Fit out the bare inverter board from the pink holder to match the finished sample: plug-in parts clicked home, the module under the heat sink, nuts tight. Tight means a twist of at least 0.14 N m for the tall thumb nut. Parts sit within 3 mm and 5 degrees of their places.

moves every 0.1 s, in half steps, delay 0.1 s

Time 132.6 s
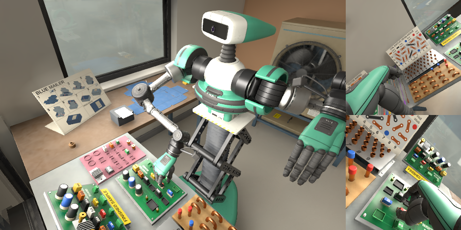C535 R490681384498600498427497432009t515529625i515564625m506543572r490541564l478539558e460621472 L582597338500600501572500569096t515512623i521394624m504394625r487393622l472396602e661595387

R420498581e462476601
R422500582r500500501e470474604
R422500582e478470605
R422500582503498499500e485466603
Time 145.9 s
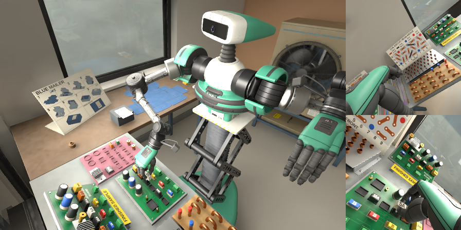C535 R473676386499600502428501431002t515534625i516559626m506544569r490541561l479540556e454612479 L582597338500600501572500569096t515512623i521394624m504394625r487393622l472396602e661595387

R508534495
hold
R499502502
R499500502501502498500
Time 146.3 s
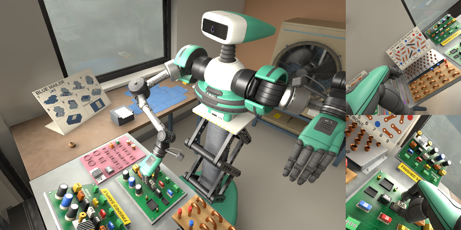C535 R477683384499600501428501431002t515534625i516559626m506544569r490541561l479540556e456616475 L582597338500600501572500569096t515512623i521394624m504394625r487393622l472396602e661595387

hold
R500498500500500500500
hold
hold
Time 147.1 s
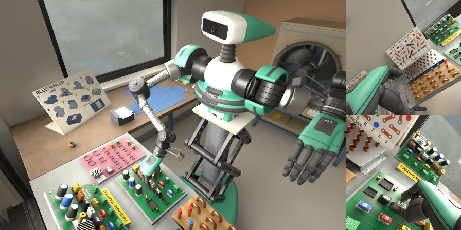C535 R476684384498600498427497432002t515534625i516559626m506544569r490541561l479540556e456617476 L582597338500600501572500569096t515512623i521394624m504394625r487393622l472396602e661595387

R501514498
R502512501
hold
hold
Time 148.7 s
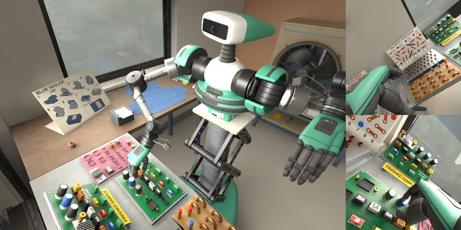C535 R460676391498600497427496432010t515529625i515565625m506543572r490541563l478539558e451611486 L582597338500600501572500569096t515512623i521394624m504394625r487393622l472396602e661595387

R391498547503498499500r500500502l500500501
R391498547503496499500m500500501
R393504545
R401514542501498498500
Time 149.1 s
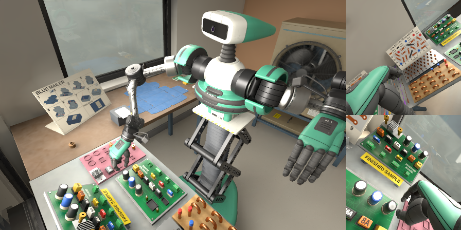C535 R439676401498600500428499431010t515529625i515565625m506543574r490541565l478539559e449607500 L582597338500600501572500569096t515512623i521394624m504394625r487393622l472396602e661595387

R414526536r500499501l501500500e499494525
R439542526
R463550514
R487538506
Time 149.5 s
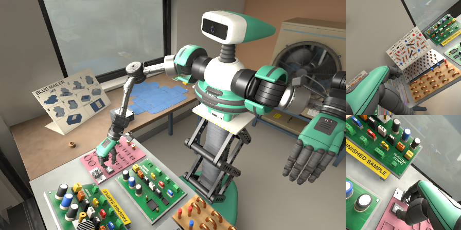C535 R423683408500600500429500430010t515529625i515565625m506543574r490540566l479539559e448606506 L582597338500600501572500569096t515512623i521394624m504394625r487393622l472396602e661595387

hold
hold
hold
R500500500
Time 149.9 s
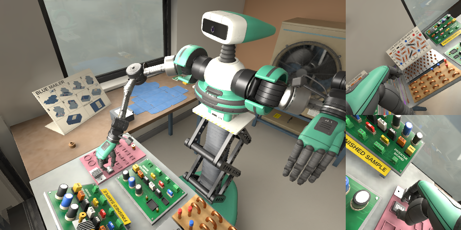C535 R422686408499600500428500430010t515529625i515565625m506543574r490540566l479539559e449608505 L582597338500600501572500569096t515512623i521394624m504394625r487393622l472396602e661595387

Rt500497499i500502500
R500502500502500501500t500493499i500506500
R500504500503502499500t500494500
R500504500
R500506500
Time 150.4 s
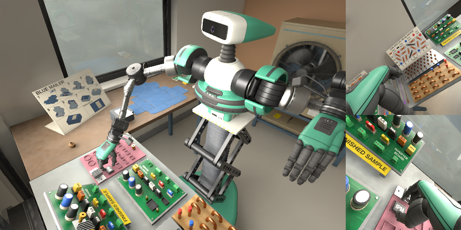C535 R422687408500600501428501431019t515523624i515570625m506543574r490540566l479539559e449608504 L582597338500600501572500569096t515512623i521394624m504394625r487393622l472396602e661595387

R500510500
R500514500
R500520500
R500524500
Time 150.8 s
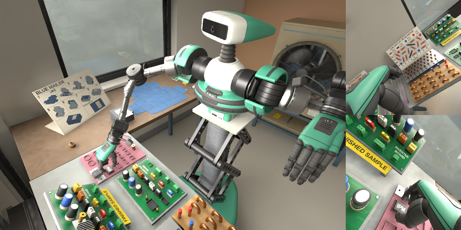C535 R422689408500600501428501431020t515522625i515571625m506543574r490540566l479539559e449609504 L582597338500600501572500569096t515512623i521394624m504394625r487393622l472396602e661595387

R500518500
R499506502
hold
hold
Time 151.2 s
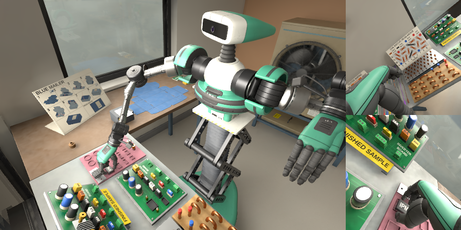C535 R422692408500600501428501431020t515522625i515571625m506543574r490540566l479539559e449610503 L582597338500600501572500569096t515512623i521394624m504394625r487393622l472396602e661595387

hold
R500500500t500504500i500498500
Rt500507500i500496500
hold
Rt500506500i500496500
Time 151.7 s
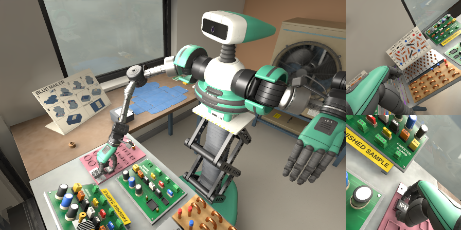C535 R422692408500600501428501431014t515526625i515568625m506543574r490540566l479539559e449610503 L582597338500600501572500569096t515512623i521394624m504394625r487393622l472396602e661595387

Rt500500499i500496500
Rt500503499i500498500
Rt501508498i501494498m500500498r500501498l500500498
Rm500500497r500500497
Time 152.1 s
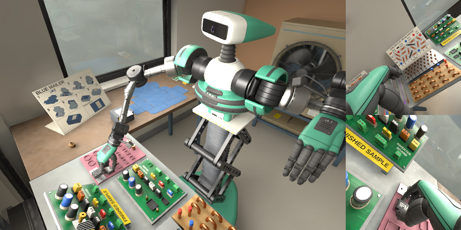C535 R422692408500600501428501431012t515528624i515567626m506543574r490540566l479539559e449610503 L582597338500600501572500569096t515512623i521394624m504394625r487393622l472396602e661595387

R500494500i500494498m500500497r500500497l501500497
R503468499t500508498m500500497r500500497
R506438496m500500497r500500497l501500498
R521420484i501494499m500500497r500500497l500500498e492468504
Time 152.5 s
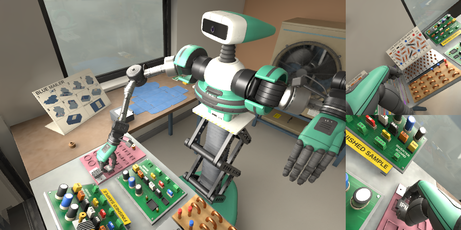C535 R423688408500600501428501431010t515529624i515566625m507543570r490540562l479539556e449610504 L582597338500600501572500569096t515512623i521394624m504394625r487393622l472396602e661595387

R536420473e493470491
R557438455t501506499m500500497r500501498l500501498e496482471
R576458441500498500500e499496452
R590480431e504506433
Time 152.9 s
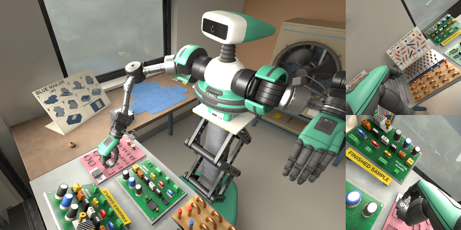C535 R431674401500600501428500431010t515530624i515567625m507543566r490540560l479540554e448604503 L582596338500600501572500569096t515512623i521394624m504394625r487393622l472396602e661595387

R593492428m500501499r500501498l500501499e509512424
R595498424e515512414
R595500424
R596500425
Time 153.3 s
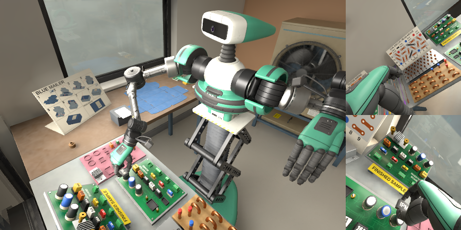C535 R449673386499600501428500430011t515529624i515566625m507544565r490541558l478541552e449606488 L582597338500600501572500569096t515512623i521394624m504394625r487393622l472396602e661595387

R596500427500498500500
R593504428e539510412
R588510431e545510414
R578528440e549518427
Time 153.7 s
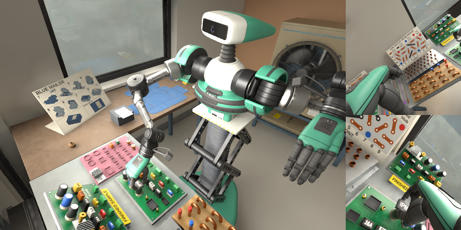C535 R468673371500600501429500430011t515529624i515566625m507544565r490541558l478541552e456609470 L582597338500600501572500569096t515512623i521394624m504394625r487393622l472396602e661595387

R563546451e550528442
R539560470e539530463
R518562485e527528480
R503542497
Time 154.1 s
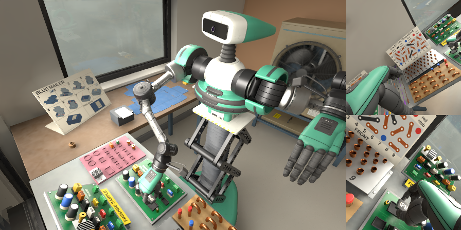C535 R479683362499600501429500430011t515529624i515566625m507544565r490541558l478541552e465614458 L582597338500600501572500569096t515512623i521394624m504394625r487393622l472396602e661595387

hold
hold
hold
hold
R504500501497498503500
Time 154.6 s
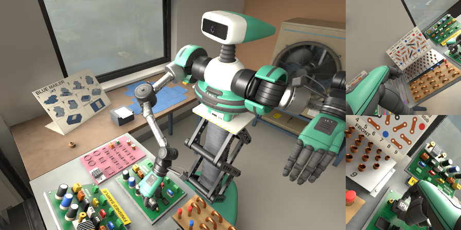C535 R479686362499600501429500430011t515529624i515566625m507544565r490541558l478541552e467616457 L582597338500600501572500569096t515512623i521394624m504394625r487393622l472396602e661595387

R505502504495496507500
R503508503
R499514502
R500514500
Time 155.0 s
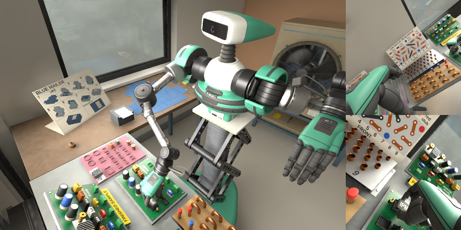C535 R480687362496600499430497429011t515529624i515566625m507544565r490541558l478541552e466616458 L582597338500600501572500569096t515512623i521394624m504394625r487393622l472396602e661595387

R500512500
hold
hold
hold
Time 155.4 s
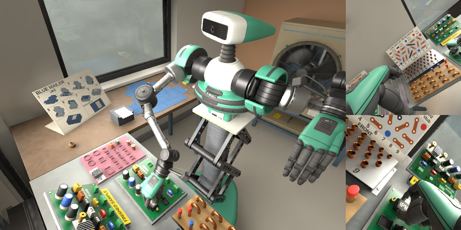C535 R480689362496600499430496429011t515529624i515566625m507544565r490541558l478541552e467618458 L582597338500600501572500569096t515512623i521394624m504394625r487393622l472396602e661595387

R500502500t500503499i500497499
Rt500499500i500499500
Ri500501500
R499496502t500499500i500502500
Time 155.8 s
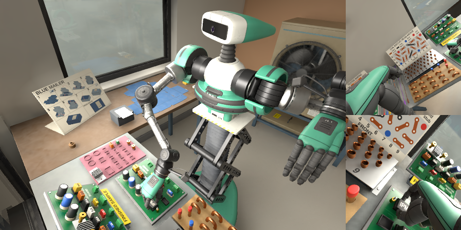C535 R480689362496600499430496429012t515528624i515567625m507544565r490541558l478541552e467618457 L582597338500600501572500569096t515512623i521394624m504394625r487393622l472396602e661595387

R495470507t500498500i500503500
R490442515t500497500i500503500
R471436536t500496500m500500501r500500501l500500501e457466540
R453450562t500496500i500501500m500499505r500499504l501498503e447468561
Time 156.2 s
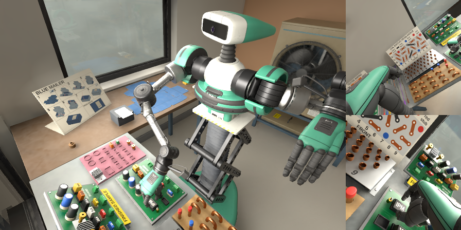C535 R479684364496600499430496429016t515526624i515570625m507544565r490541558l478541552e465616459 L582597338500600501572500569096t515512623i521394624m504394625r487393622l472396602e661595387

R437472583m500499507l500499503e443476583
R430488591t500499500m500500506e449482596
R424496593501502498500m500500502r500500502l500500502e456484601
R426498594m500500502r500500502e464480602
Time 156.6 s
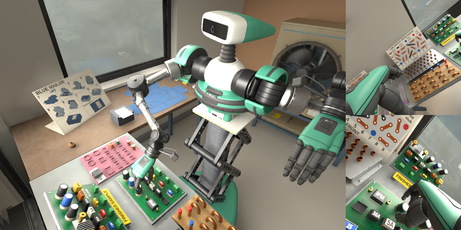C535 R468677378496600498430496429019t515523624i515571625m507543571r490540561l478540555e454611475 L582597338500600501572500569096t515512623i521394624m504394625r487393622l472396602e661595387

R426502596503500499500m500500502r500500502l500500502
R426500596503500499500r500500502l500500502
R426500596r500500502
R428500595r500500502
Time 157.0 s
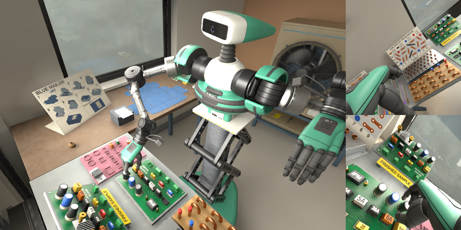C535 R451677400497600499430498429019t515523624i515571625m507543573r490540564l478540558e448606501 L582597338500600501572500569096t515512623i521394624m504394625r487393622l472396602e661595387

R426500594501500498500l501500501e503472599
R426500594
R424498595l500499501
R426500594
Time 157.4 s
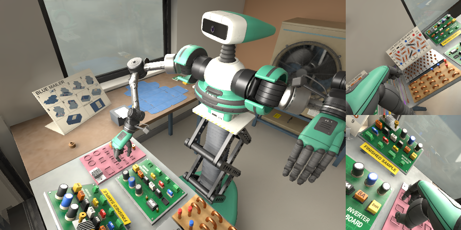C535 R439677417498600500429498429019t515523624i515571625m507543573r490540566l479540559e449602517 L582597338500600501572500569096t515512623i521394624m504394625r487393622l472396602e661595387

R426498594501502498500
R426500594
R430504591
R434512584
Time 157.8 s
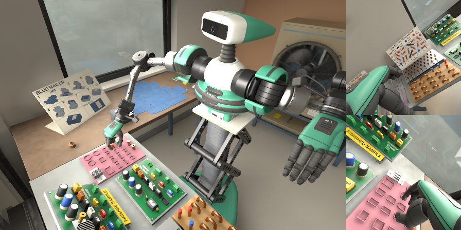C535 R424677437499600500429499430019t515523624i515571625m507543573r490540566l478539560e455598533 L582597338500600501572500569096t515512623i521394624m504394625r487393622l472396602e661595387

R448526566
R463536546
R481530523
hold
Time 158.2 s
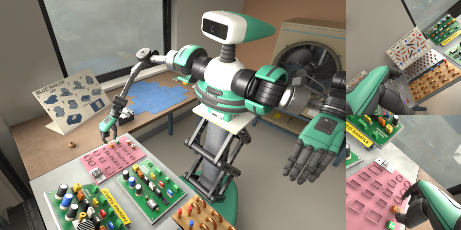C535 R413683452499600500429500430019t515523624i515571625m507543574r490540566l478539560e459597540 L582597338500600501572500569096t515512623i521394624m504394625r487393622l472396602e661595387

hold
hold
hold
hold
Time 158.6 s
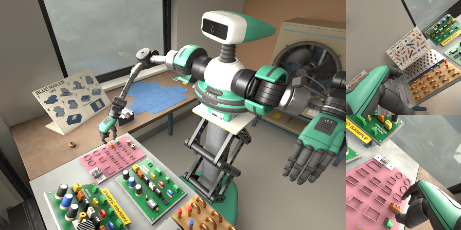C535 R413683452499600500429500430019t515523624i515571625m507543574r490540566l478539560e459597540 L582597338500600501572500569096t515512623i521394624m504394625r487393622l472396602e661595387

R501510498500504500500t500505500i500496500
R501522498500506500500
R502528501502506501500i500496500
R499526502t500503500
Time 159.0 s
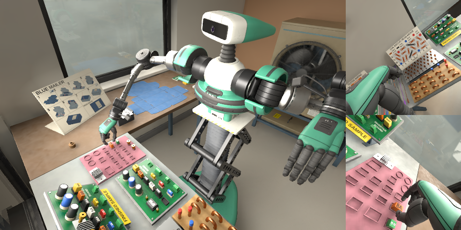C535 R413686451499600500427500431014t515527624i515568625m507543574r490540566l478539560e458598539 L582597338500600501572500569096t515512623i521394624m504394625r487393622l472396602e661595387

R500518500t501507499i501493499m500500499r500500498l501500498
Rt500501500i500499500m499500501r499500500l501500500
Rt500504499i500496499m499500500l500500499
Rt499497500i499502500m500500501r500500501l500500501
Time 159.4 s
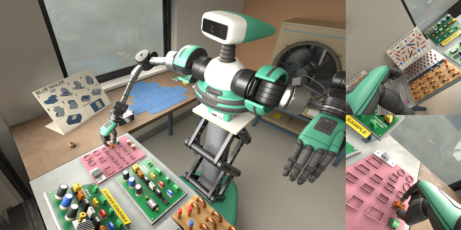C535 R413689451499600501427500432007t515531624i516564625m506543574r490540565l479539559e457599538 L582597338500600501572500569096t515512623i521394624m504394625r487393622l472396602e661595387

Rt500497500
Ri500502501
Rt500502501i500499501
Rt500504500i500496500
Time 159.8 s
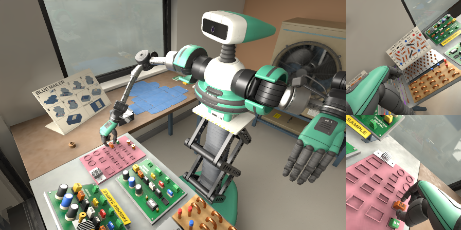C535 R413689452499600501427500432011t515528624i515565625m507543574r490540566l479539560e457599538 L582597338500600501572500569096t515512623i521394624m504394625r487393622l472396602e661595387

Rt500505500i500495500
Rt500505500i501495500
Rt500504500i501495500
Rt500500499i500498500
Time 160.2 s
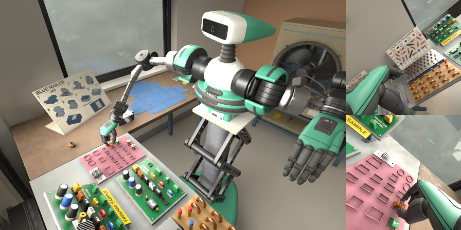C535 R413689452499600501427500432003t515534625i516561626m507543574r490540566l479539560e457599538 L582597338500600501572500569096t515512623i521394624m504394625r487393622l472396602e661595387

Rt500504498i500495498m500500499r500500499l500500499
Rm500500497r500500497l500500498
R500494500t501505499l501500497
R503470499m500500497r500500497
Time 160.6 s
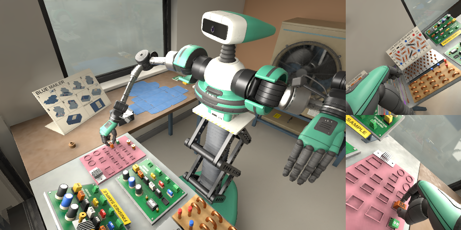C535 R413689452499600501427500432003t515533624i516559625m507544572r490540564l478539558e457599538 L582597338500600501572500569096t515512623i521394624m504394625r487393622l472396602e661595387

R506440496m500500497r500501498l500501498
R514422486
R527424474
R545438453e493488491
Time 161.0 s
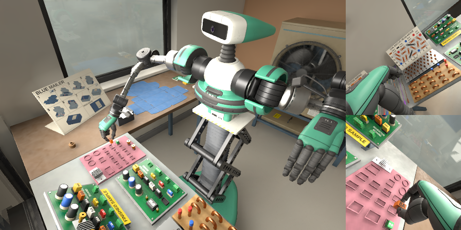C535 R414677450499600501426500432002t515534624i516559625m507544569r490541562l478540556e459597540 L582597338500600501572500569096t515512623i521394624m504394625r487393622l472396602e661595387

R560456437501500498500e483494472
R572476422e474500456
R580492419
R580500417
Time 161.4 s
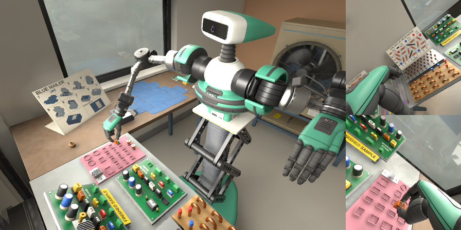C535 R427670437499600501426500432002t515534624i516559625m507544569r490541561l478540556e456596536 L582597338500600501572500569096t515512623i521394624m504394625r487393622l472396602e661595387

R580500417500498500500
R580498417
R582500418
R580500417e485520404
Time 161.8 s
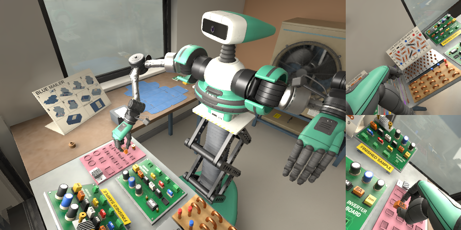C535 R443669420499600501427500432002t515534624i516559625m507544569r490541561l478540556e450599521 L582597338500600501572500569096t515512623i521394624m504394625r487393622l472396602e661595387

R580500417e489514398
R580498417
R580500417
R580498417
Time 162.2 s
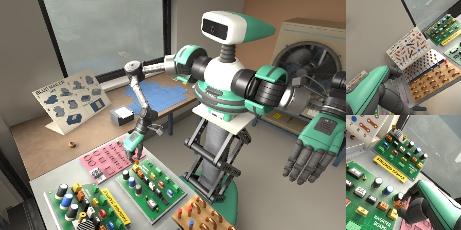C535 R461670400499600501427500432002t515534624i516559625m507544569r490541561l478540556e448604496 L582597338500600501572500569096t515512623i521394624m504394625r487393622l472396602e661596387

R580498417e521512393
R580498419
R580500419
R579506421
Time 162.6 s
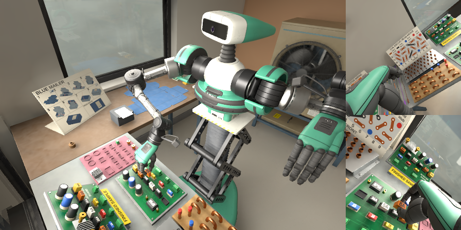C535 R476669383499600501427500432002t515534624i516559625m507544569r490541561l478540556e453607475 L582597338500600501572500569096t515512623i521394624m504394625r487393622l472396602e661595387

R574514423e551516410
R563530434e552518423
R549546448e548522441
R531558469
